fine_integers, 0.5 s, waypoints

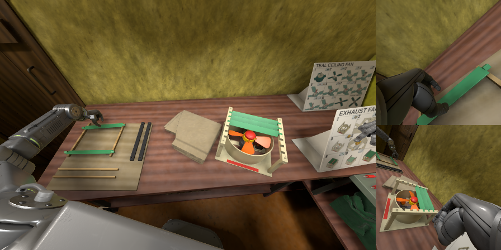R 479 -430 1083, 11 28 -95, 71 65 27, 0, tips 18 37 68, 15 40 104, 5 36 63, -8 34 56, -18 32 50. L 496 623 860, 1 -2 -100, -95 -32 -1, 18, tips 12 -18 104, 13 -61 106, 5 -36 62, -8 -34 55, -18 -33 50. Base. Head 14 49. Camera 128 19 1414, 64 16 -75, 24 -97 0
47899,-42974,108291,-12195,-28431,-4733,0,1813,3670,6754,1454,3974,10420,470,3646,6275,-841,3363,5575,-1839,3236,5014,49576,62307,86001,25447,-18253,366,1815,1245,-1792,10403,1287,-6099,10572,526,-3633,6243,-795,-3371,5520,-1764,-3286,5012,0,0,0,2470,8499

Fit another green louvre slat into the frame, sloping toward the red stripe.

47914,-42911,108296,-12148,-28470,-4769,0,1828,3692,6840,1500,3939,10483,469,3646,6266,-843,3360,5590,-1830,3238,5005,49485,62298,83308,25449,-18254,352,1791,1236,-1804,10403,1261,-6157,10567,523,-3635,6195,-800,-3384,5461,-1732,-3291,4991,5,24,2,2440,8491
